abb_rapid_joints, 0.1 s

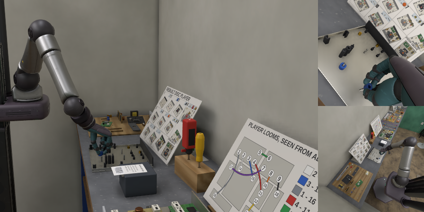R joints 70 51 7 93 49 44 -122, 368 -384 872, 1 0 -100, 95 32 1, 6, tips 16 36 124, 24 56 125, 6 58 125, -10 43 56, -22 42 51. Torso joints 720. Base. Camera 225 -1802 1368, 26 94 -21, 96 -26 1
MoveAbsJ [70.2,50.6,7.2,92.8,48.9,44.2,-122.5], vmax, fine, tool0;
g_MoveTo 5.8;
Set_thumb [15.6,36.0,123.9];
Set_index [24.5,55.9,125.2];
Set_middle [6.1,57.6,124.6];
Set_ring [-10.5,42.7,56.0];
Set_little [-22.0,41.7,51.2];
Set_torso [719.8];
Set_base [0.0,0.0,0.0];

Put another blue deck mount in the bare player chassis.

MoveAbsJ [70.6,51.6,7.5,92.5,49.2,44.1,-123.1], vmax, fine, tool0;
g_MoveTo 0.0;
Set_thumb [18.0,50.0,118.9];
Set_index [22.2,47.1,121.6];
Set_middle [6.0,52.4,122.3];
Set_ring [-10.7,43.0,55.8];
Set_little [-21.5,41.6,51.1];
Set_base [-0.1,0.0,0.0];
